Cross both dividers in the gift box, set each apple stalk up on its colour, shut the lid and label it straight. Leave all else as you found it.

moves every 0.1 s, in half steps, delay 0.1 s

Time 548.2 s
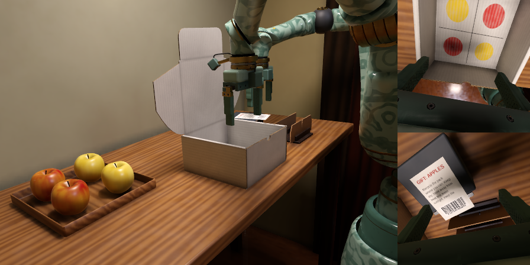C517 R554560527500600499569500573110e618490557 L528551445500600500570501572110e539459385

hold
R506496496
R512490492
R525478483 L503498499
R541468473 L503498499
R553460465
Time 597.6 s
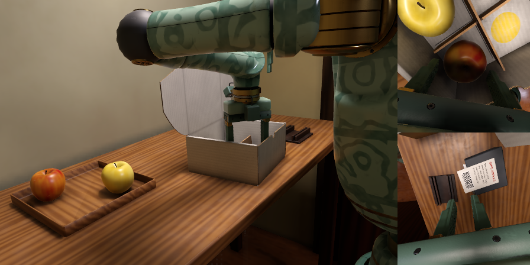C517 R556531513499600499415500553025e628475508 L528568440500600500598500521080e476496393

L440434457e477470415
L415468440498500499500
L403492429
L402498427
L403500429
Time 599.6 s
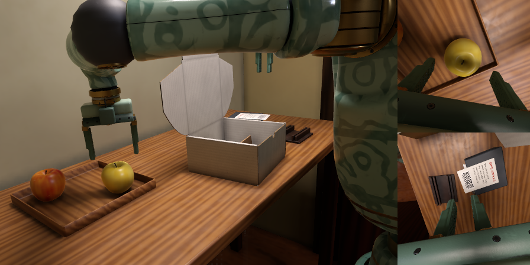C517 R555531513499600500415500553025e628475508 L446563425501600500598499521092e471496359

L502516496
L502534496
L500554496
L501564498
L501556498
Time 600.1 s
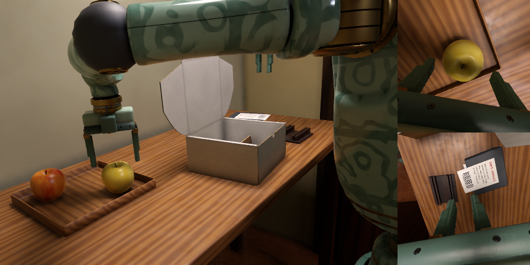C517 R556531513499600499415500553025e628475508 L446572424501600500598499521092e471500360

L503538499
L501516498
hold
L500498500
L500500500499500502497
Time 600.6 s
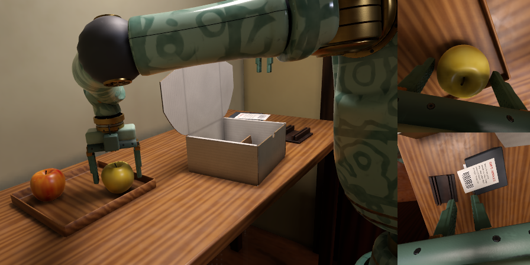C517 R556531513499600499415500553025e628475508 L446579424501600500598500521092e471502361

hold
L503498499500500500497
L503498499500500500497
L500498500500500500497
L500498500500500500497
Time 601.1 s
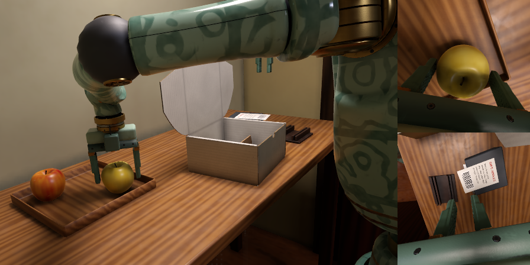C517 R556531513499600499415500553025e628475508 L446579424500600499598500521085e471502361

L500498500500500500497
L501498498500500500497
L501500498500500500497
L503500499500500500497
L502500501500500500497
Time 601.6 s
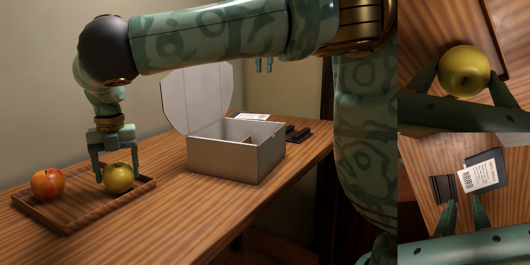C517 R555531513499600499415500553025e628475508 L446579424500600499598500521077e471502361

L500500500500500500497
hold
L500500500500500500497
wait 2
L500482500500500500497
L500460500
L500426500
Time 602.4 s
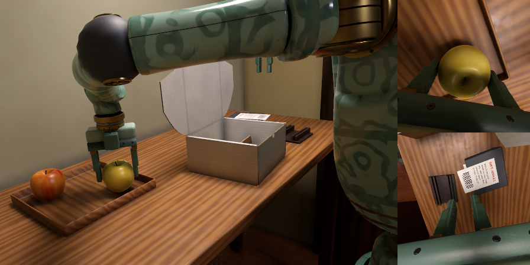C517 R555531513500600499415500553025e628475508 L446577425500600499598500521076e471502361

L505398498
L527390488
L554404474
L583436459
L604464451
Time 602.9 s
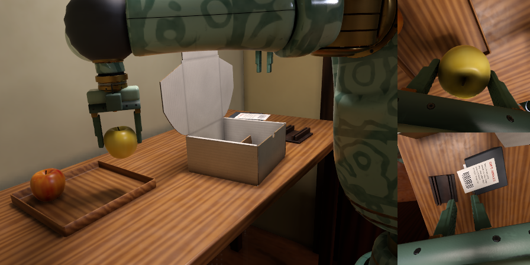C517 R555531513499600499415500553025e628475508 L456553420499600500598501521076e472493350

L617482455501500498500
L623488466
L625490491
L624492517e491484535
L618494545e484476578
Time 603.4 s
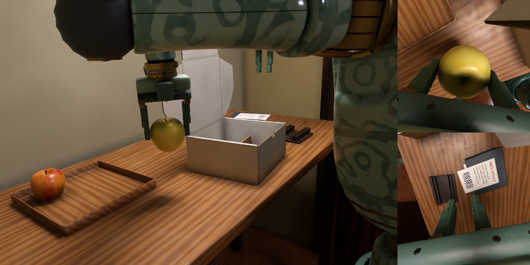C517 R556531513499600500415500553025e628475508 L487550415499600500598501521076e473492344

L609496565
L603498578
L599498582
L597498586
L597498586
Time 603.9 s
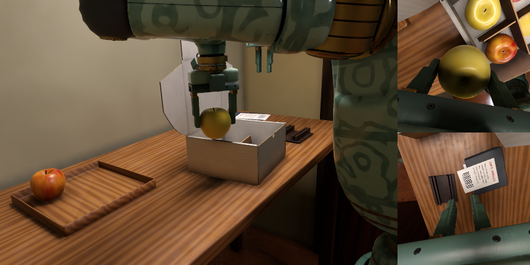C517 R555531513500600500415500553025e628475508 L510550432499600499598501521076e471487369

L597500586
L597500586
L594498582
L589498576
L568498557
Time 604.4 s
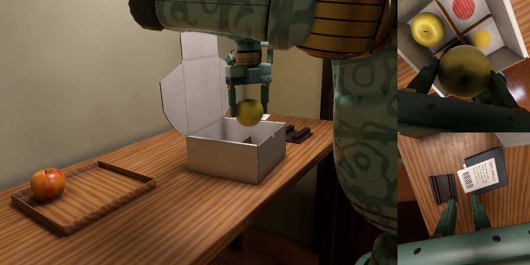C517 R556531514500600499415500553025e628475508 L533550454500600499598501521076e481483403

L544498538
L522498519
hold
hold
hold
L503514499
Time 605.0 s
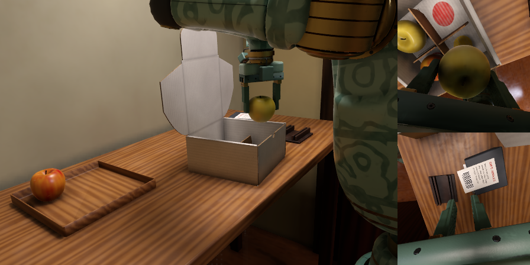C517 R555531513499600499415500553025e628475508 L541550461500600499598500521076e489483414

L503534499
L503562499500498500500
L503582499
L502592496e500572504
L502588496
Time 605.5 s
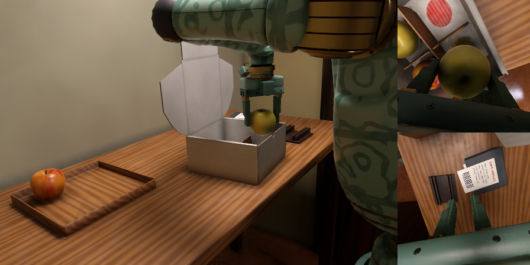C517 R556531513499600499415500553025e628475508 L542562461500600499598500522076e490491415

L501570498
L501548498
L500530500
L501522498
L501512498
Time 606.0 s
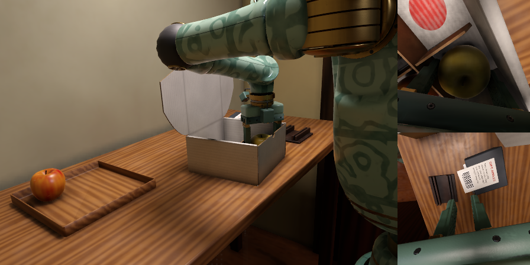C517 R556531513499600499415500553025e628475508 L542579461500600499598500522076e491504416

L501510498500500500506
hold
hold
hold
hold
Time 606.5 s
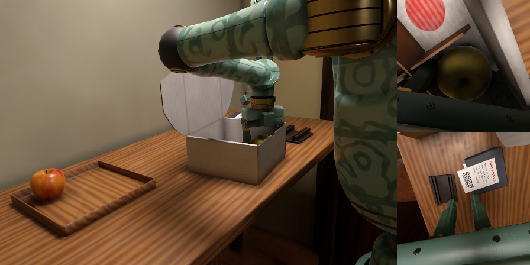C517 R555531514499600499415500553025e628475508 L542581461500600499597501522082e491505416

hold
hold
hold
L501482498
L501460498
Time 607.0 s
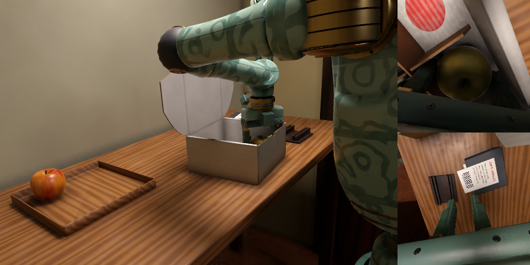C517 R556531513499600499415500553025e628475508 L542581461500600499598500522082e491505416

L500428500
L496402498500498500500
L481392485503486499500
L463402466506470501510
L438438443508452501500
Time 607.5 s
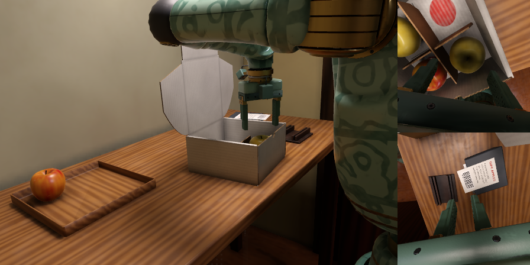C517 R556531514499600499415500553025e628475508 L539559459500600502596500529085e488491413

L417474427510440502500
L408494418512432503500
L407498416512430503500
L407500416511430505500e461506368
Re501494498 L407500416511430505500
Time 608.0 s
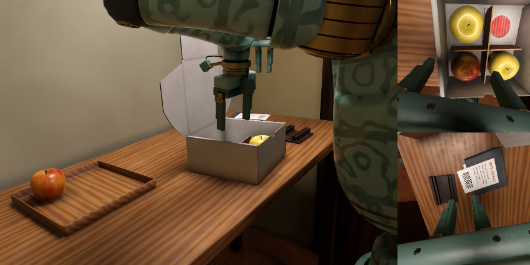C517 R555531513499600499415500553025e628475508 L518553440494599511566495575092e475482386

L405500415512430503500
L405498415512430503500
L400502415511432505500
L393504425511436505500
L386508437509444504500
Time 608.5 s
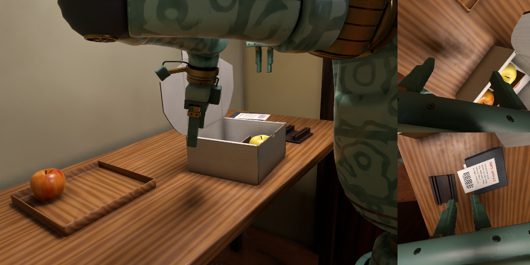C517 R556531513499600499415500553025e628474508 L493553419483597515511486598092e472487349

L381510452507454503500
L375512471505468504500
L373516488503480503500
L371520503501490503500
L372520512499496502500
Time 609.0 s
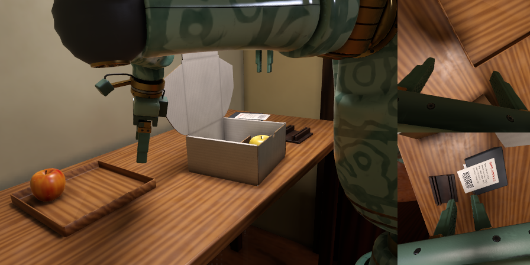C517 R556531513499600499415500553025e628474508 L459557411477596515480481596092e478494332

L372520516
L374520517e480488554
L374520517
L374518517
L378518517
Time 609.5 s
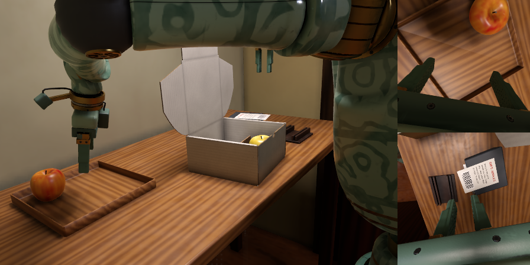C517 R555531513499600500415500553025e628474508 L429562415478596514480481596092e474492343

L388518515
L415514512
L447508506
L473502501
hold
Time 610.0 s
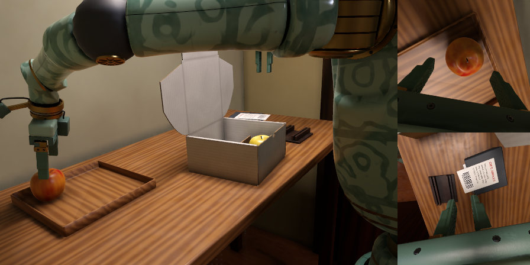C517 R555531513499600500415500553025e628474508 L407565419478596514480481596092e471495362

L498500499
hold
L500502500
L499516502
L497532503
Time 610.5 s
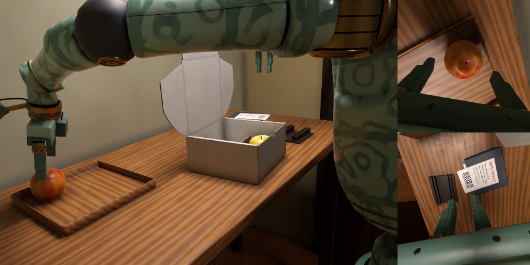C517 R556531513499600499415500553025e628474508 L407566419477596515480481596092e471495363

L491550505
L487560509
L490552508
L493538506
L497516501
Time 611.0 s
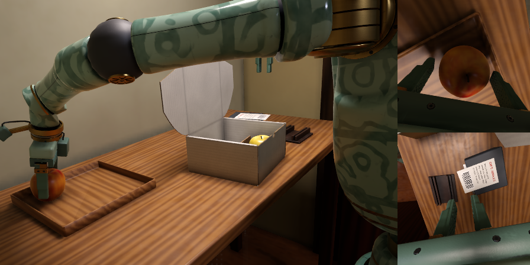C517 R555531513499600499415500553025e628474508 L404579421477596514480481596092e471503370

L498504499
hold
L500500500500500500497
hold
L503498499500500500497
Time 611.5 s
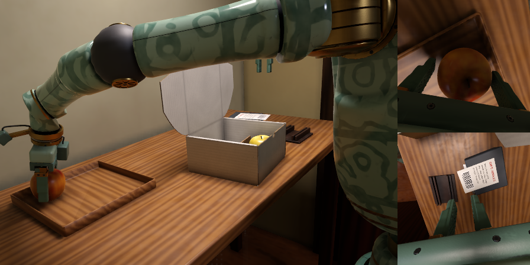C517 R555531513499600499415500553025e628474508 L404580421477596514480481596089e471504372

hold
L501498498500500500497
hold
L500500500500500500497
hold
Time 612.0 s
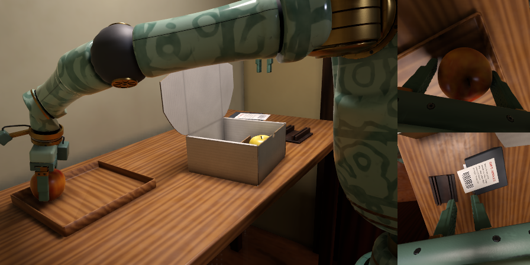C517 R555531513499600499415500553025e628474508 L404580421477596514480481596080e471504372

L500498500500500500497
hold
L501498498500500500497
hold
L503498499500500500497
hold
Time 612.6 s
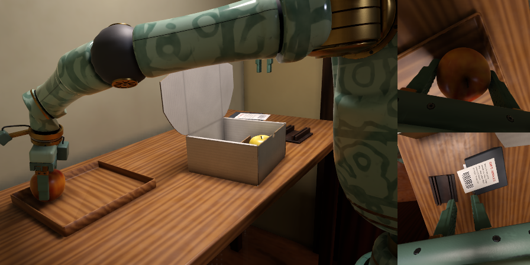C517 R555531513499600499415500553025e628474508 L404580421477596514480481596077e471504372

L500498500500500500497
L500498500
hold
L503496499
L501482498
